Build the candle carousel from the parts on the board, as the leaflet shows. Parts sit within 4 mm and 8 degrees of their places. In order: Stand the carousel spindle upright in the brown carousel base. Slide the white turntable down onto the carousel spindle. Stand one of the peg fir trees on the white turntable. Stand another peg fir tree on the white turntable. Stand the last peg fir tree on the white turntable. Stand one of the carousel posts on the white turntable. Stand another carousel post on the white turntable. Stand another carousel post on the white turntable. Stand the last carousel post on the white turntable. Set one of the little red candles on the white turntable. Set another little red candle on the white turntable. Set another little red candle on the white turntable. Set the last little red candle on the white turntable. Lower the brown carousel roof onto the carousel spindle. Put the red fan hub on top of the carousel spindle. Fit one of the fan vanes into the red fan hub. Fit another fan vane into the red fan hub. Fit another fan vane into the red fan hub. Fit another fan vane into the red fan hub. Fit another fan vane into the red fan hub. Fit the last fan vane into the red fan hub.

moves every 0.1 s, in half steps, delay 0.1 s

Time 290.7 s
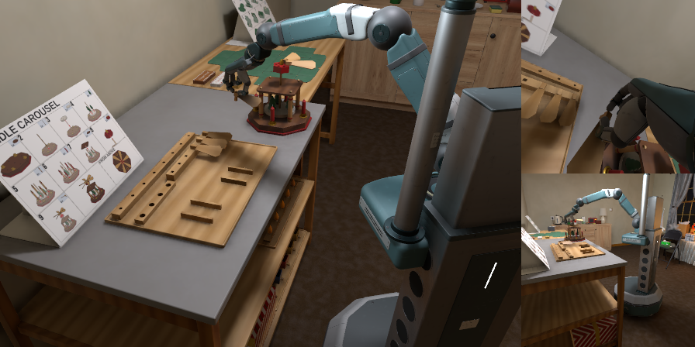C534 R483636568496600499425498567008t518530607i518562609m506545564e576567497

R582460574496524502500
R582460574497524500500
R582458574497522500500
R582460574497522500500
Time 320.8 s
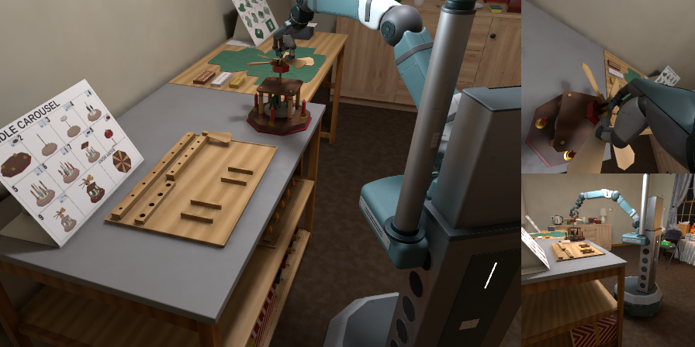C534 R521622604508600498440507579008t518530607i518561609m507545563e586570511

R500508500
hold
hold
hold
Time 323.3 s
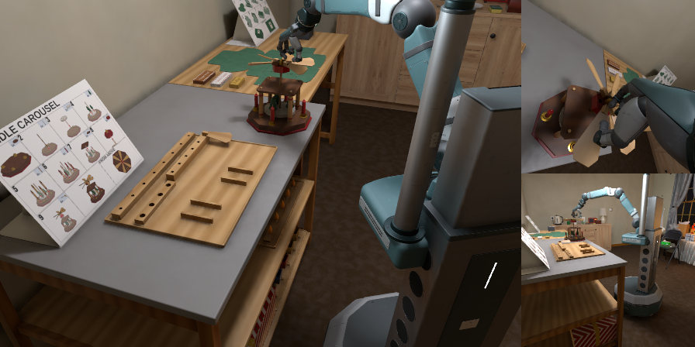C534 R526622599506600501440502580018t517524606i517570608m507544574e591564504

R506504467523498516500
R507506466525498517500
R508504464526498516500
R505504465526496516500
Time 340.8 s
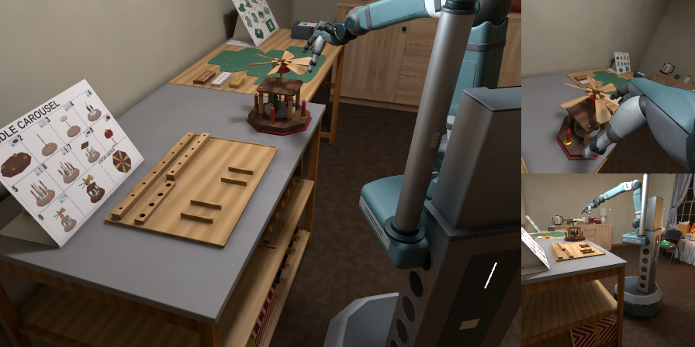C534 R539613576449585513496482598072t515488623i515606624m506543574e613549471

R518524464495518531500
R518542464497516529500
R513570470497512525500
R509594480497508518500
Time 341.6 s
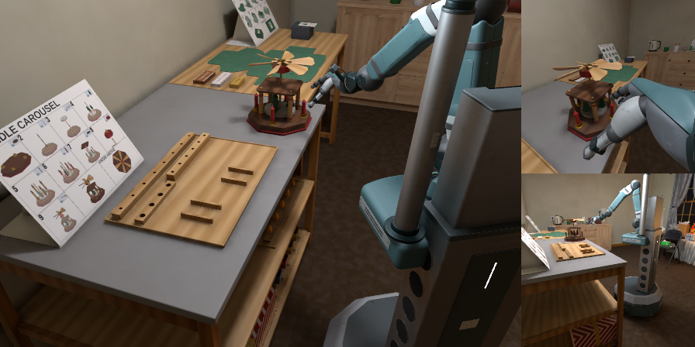C534 R543641566430568520516488598072t515488623i515606624m506543574e612549473

R500530500
hold
hold
hold
hold
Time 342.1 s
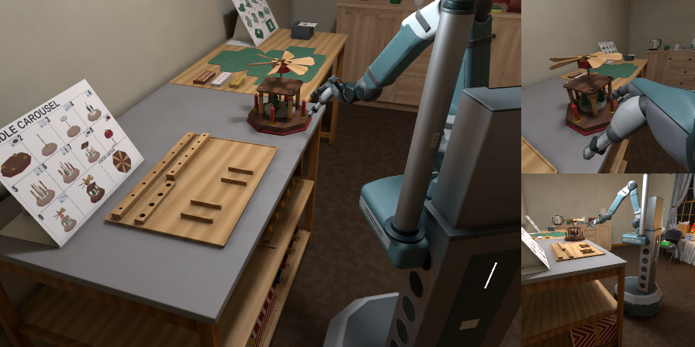C534 R543647567430568520516488598072t515488623i515606624m506543574e608550479

hold
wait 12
R494516508
R486530520
R482538526
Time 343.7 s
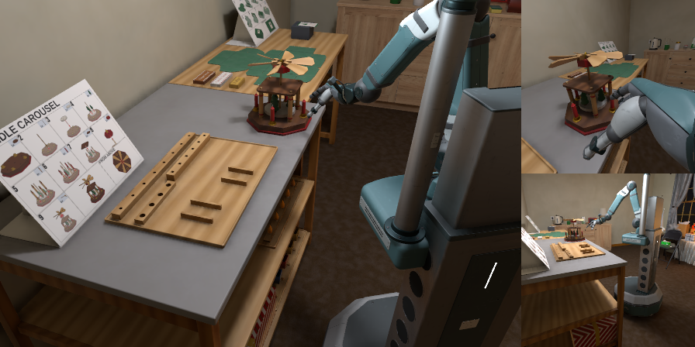C534 R542649568430568520516488598072t515488623i515606624m506543574e607551480

R482538526
R482540529
R482542529
R481540528
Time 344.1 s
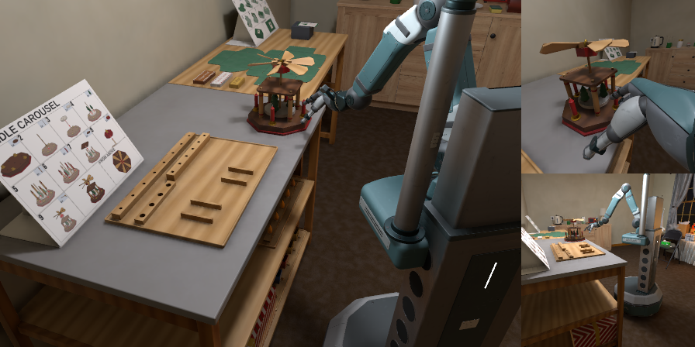C534 R537658574430568520516488598072t515488623i515606624m506543574e600555491

R482538526
R483540527500500500500
R482540529
R485536529
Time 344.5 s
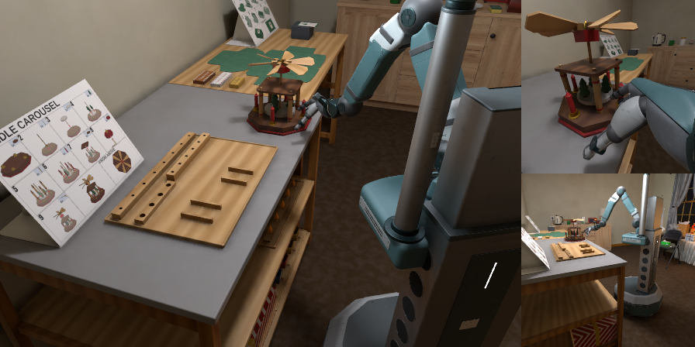C534 R533667580430568519515488598072t515488623i515606624m506543574e594561501

R489530526
R496516524500502500500
R501506523
R502500514500502500500
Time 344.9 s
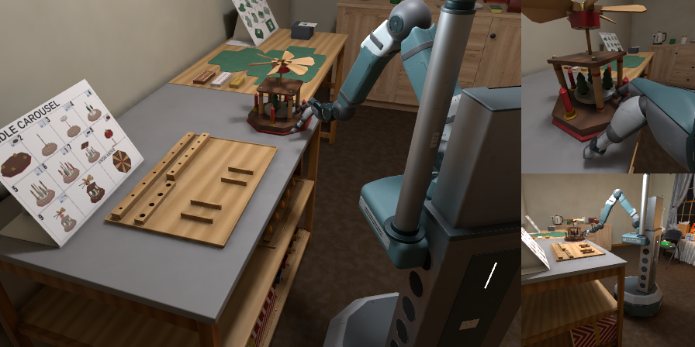C534 R531672585430568520516488598072t515488623i515606624m506543574e590566508

hold
hold
hold
hold
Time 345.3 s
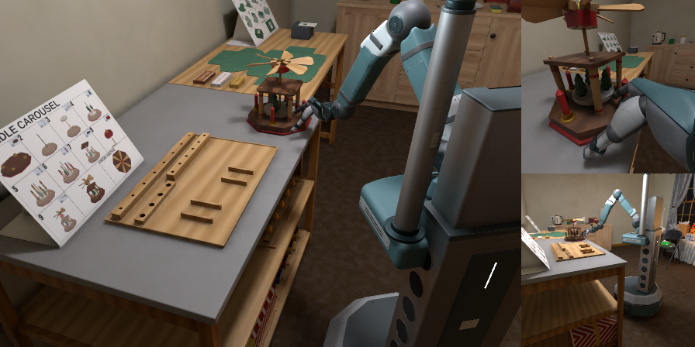C534 R531672587430568520517488598072t515488623i515606624m506543574e590567508

hold
R499500502
hold
hold
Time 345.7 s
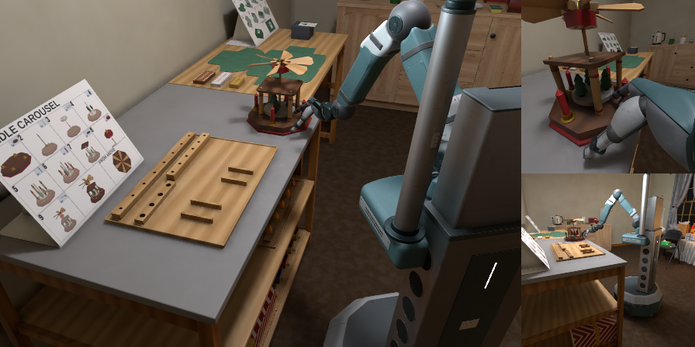C534 R531672587430568520517488598072t515488623i515606624m506543574e590567508

hold
R495500494
R492500487500498500500
R489500485500496500500
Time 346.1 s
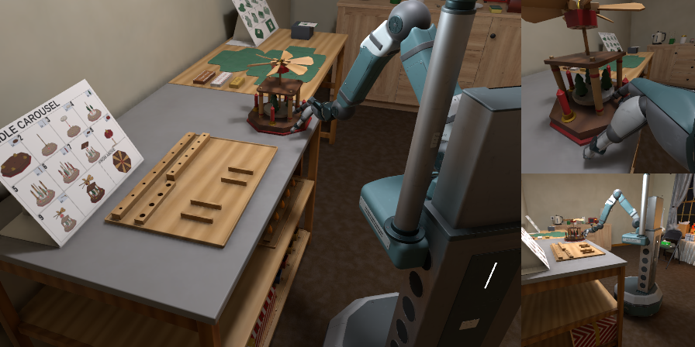C534 R531672586430568520516488598072t515488623i515606623m506543574e590567508

R489500485
R486500485500496500500
R486500485
R492500487
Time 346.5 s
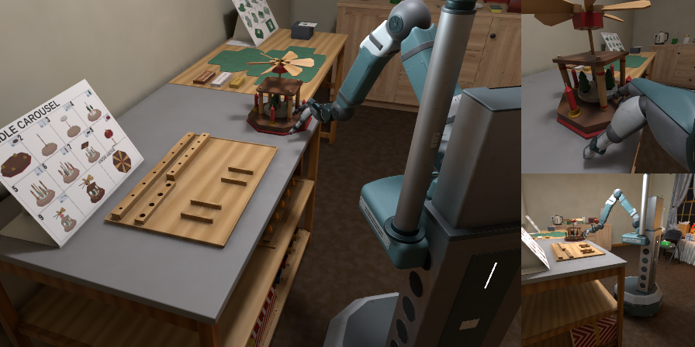C534 R529672583429568519514488598072t515488623i514606623m506543574e589566507

R500502490i502499500
R500500493
R501500496i500501500
Ri499501500
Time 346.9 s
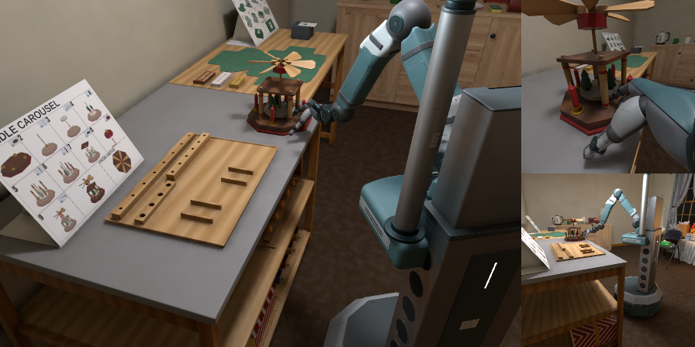C534 R529672581429568518514488598071t515488623i516605624m506543574e589566506

hold
Rt501500500
hold
hold
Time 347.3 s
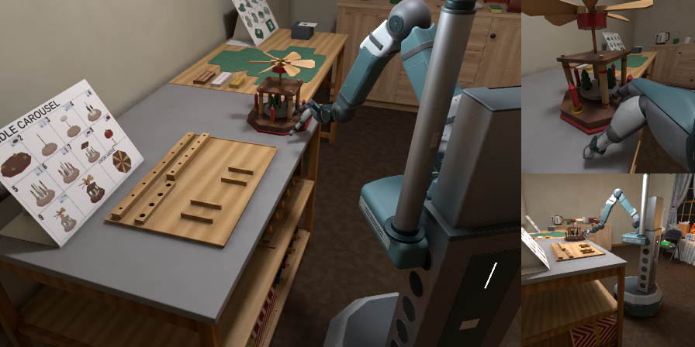C534 R529672581429568518514488598072t515488623i515606624m506543574e589566506

hold
R504500508502502501500
R509500516502504501500
R506500516
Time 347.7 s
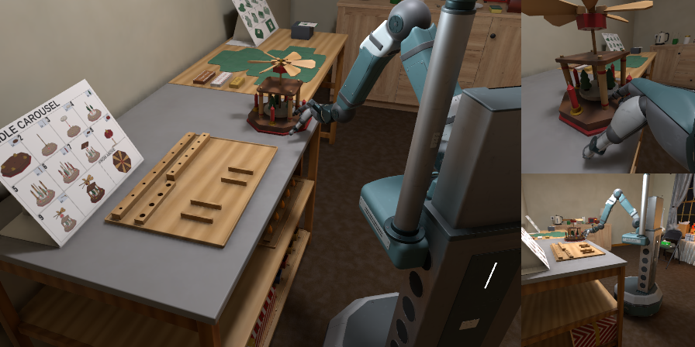C534 R529672582429568519515488598072t515488623i515606624m506543574e589566507

R500500514
hold
hold
R497500500i501500500
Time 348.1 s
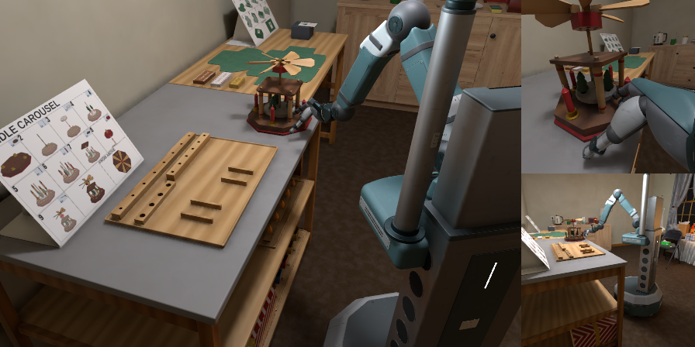C534 R530672585429568520516488598072t515488623i514606624m506543574e589567508

hold
hold
R495500497i502500500
R495500494
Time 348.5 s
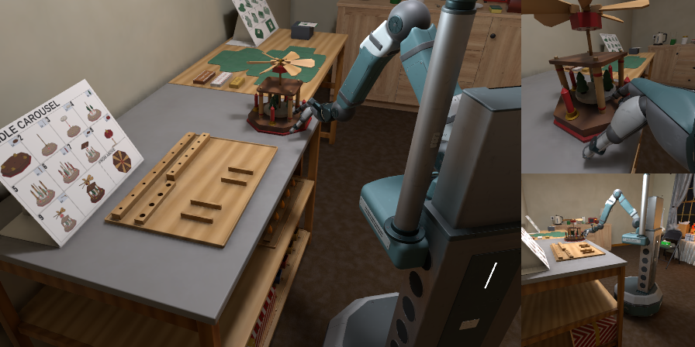C534 R530672585429568520516488598072t515488623i515606623m506543574e589567508

R497500491
R501500491
R502500494
Ri499500500
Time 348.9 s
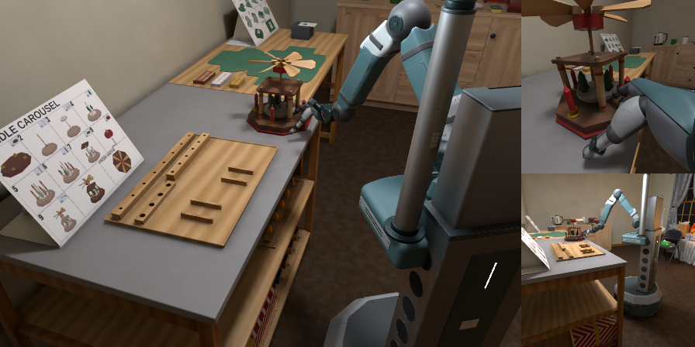C534 R530672583429567520515488598072t516488623i516605624m506543574e589566507

hold
hold
hold
hold
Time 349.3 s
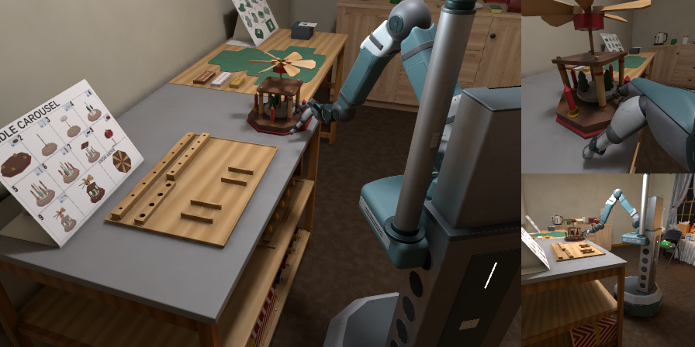C534 R530672583429568519515488598072t516488623i515605624m506543574e589566507

hold
hold
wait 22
R498502503
R494502505498500499500
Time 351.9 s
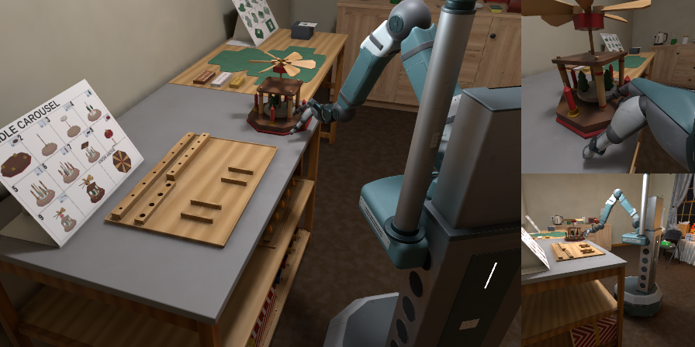C534 R530672583429568519515488598072t516488623i515605624m506543574e589566507

hold
hold
hold
hold
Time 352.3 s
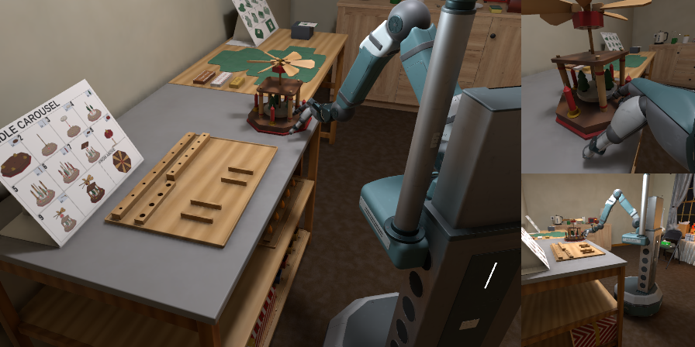C534 R530672584429568519515488598072t516488623i515605624m506543574e589567507

hold
Ri501501500
hold
hold
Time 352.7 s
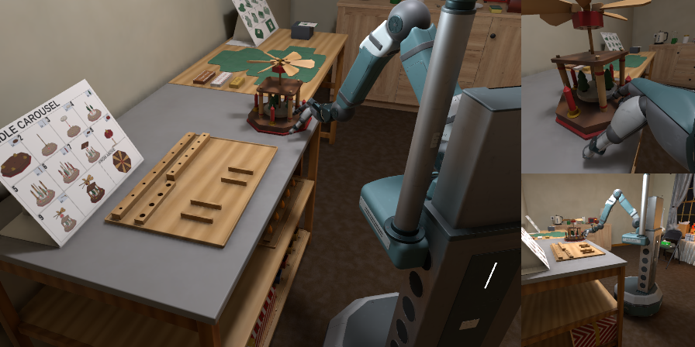C534 R530672584429568519515488598072t516488623i515606624m506543574e589567507

hold
R495500497500498500500
R493500493i501500500
R499500492
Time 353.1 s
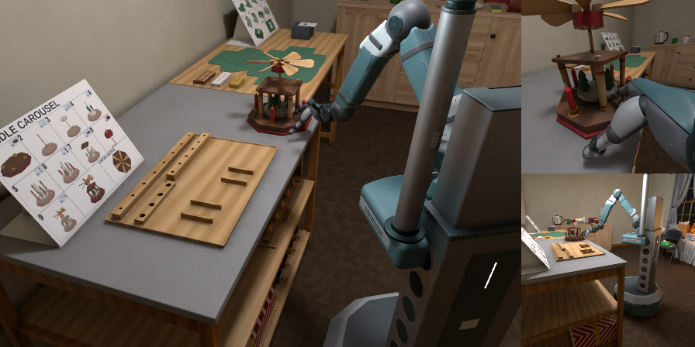C534 R529672583429568519515488598072t516488623i515606624m506543574e589567507

R503502492
hold
R500500497
Ri499500500
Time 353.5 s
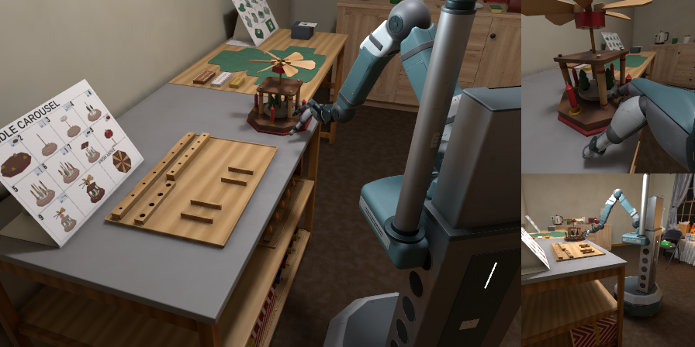C534 R529672582429568519514488598072t516488623i516606624m506543574e589566507

hold
hold
hold
R502500501
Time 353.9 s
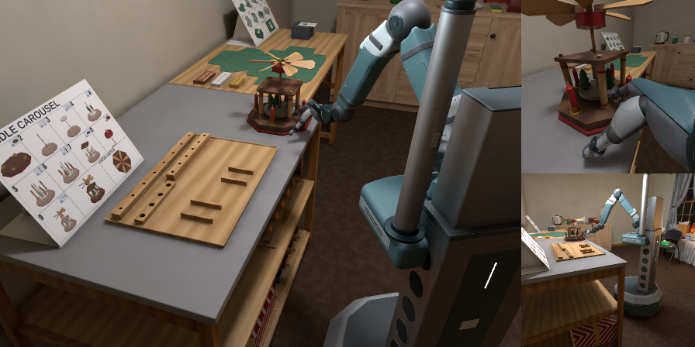C534 R529672582429568518514488598072t516488623i515606624m506543574e589566507

hold
hold
hold
R518486488501502498500
R535470478
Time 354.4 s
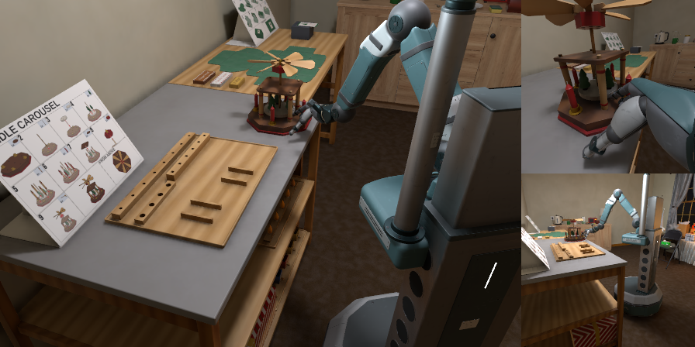C534 R530672582429568519514488598072t516488623i515606624m506543574e589566507

R546458469502504501500
R551454465502506501500
R555452463500506500500
R555452463500506500500
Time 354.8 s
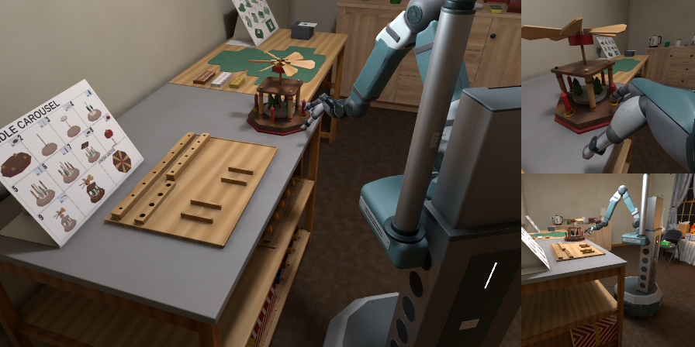C534 R540663575430568522518487598072t516488623i515606624m506543574e596559498

R552446463500506500500
R546436469498506499500
R530416482
R513400492
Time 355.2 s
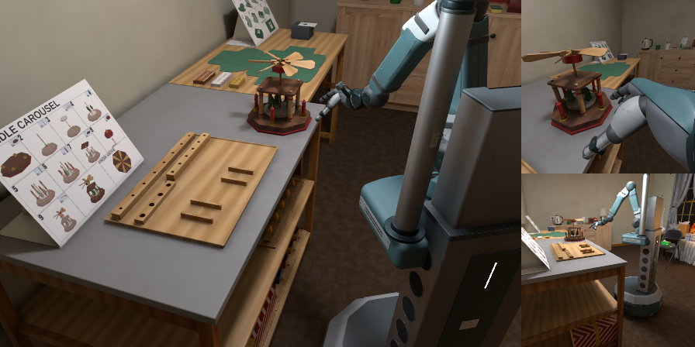C534 R551650568431568525522488597072t516488623i515606624m506543574e607551482

R501390498
R494392501501496496500
R485412504502490487500
R478436507504486481500
